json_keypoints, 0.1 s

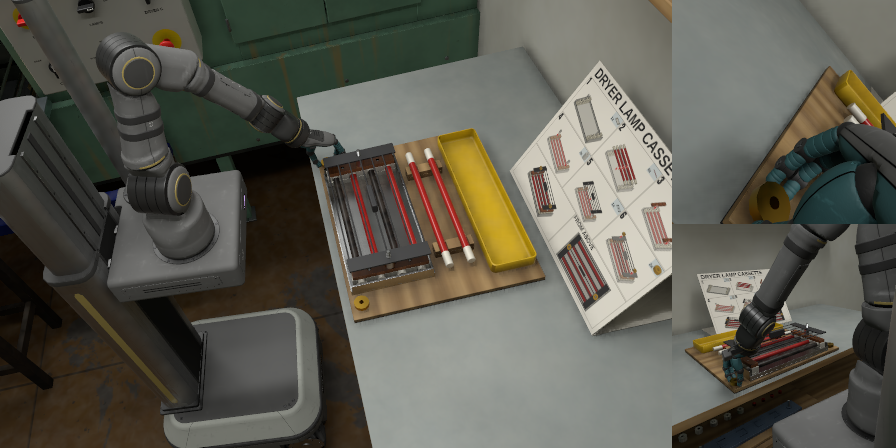R 383 170 27, 0 0 -100, 99 10 0, 25, tips 13 21 104, 21 58 105, 6 58 105. Base. Camera 460 -816 1009, -6 63 -78, 99 -8 -13
{"arm": {"points": [383.3, 170.7, 146.6, 360.8, 168.1, 26.6, 405.5, 172.8, 26.6], "thumb": [12.7, 20.5, 104.2], "index": [20.9, 58.3, 105.2], "middle": [5.6, 57.9, 105.1]}, "base": [0.0, 0.0, 0.000]}

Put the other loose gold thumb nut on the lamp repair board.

{"arm": {"points": [383.3, 170.7, 162.3, 360.0, 169.8, 42.1, 408.3, 171.5, 42.4], "thumb": [12.7, 18.5, 104.1], "index": [20.8, 59.7, 105.1], "middle": [5.6, 59.4, 105.0]}, "base": [0.2, -0.1, 0.000]}
